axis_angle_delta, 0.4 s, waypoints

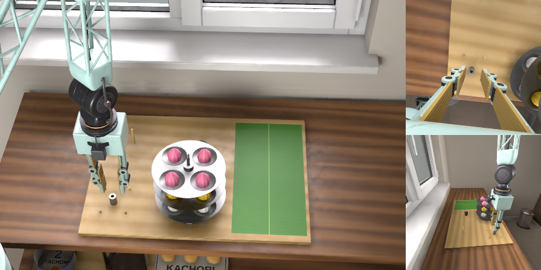R 405 -284 93, 0 0 -100, 1 -100 0, 42. Base. Camera -663 -647 1509, 66 7 -75, 8 -100 -2

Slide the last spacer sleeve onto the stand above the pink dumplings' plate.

position: -0.5 0.4 -4.6; rotation: 0.66 -0.33 0.67 0.2
base: 0.0 0.0 0.0
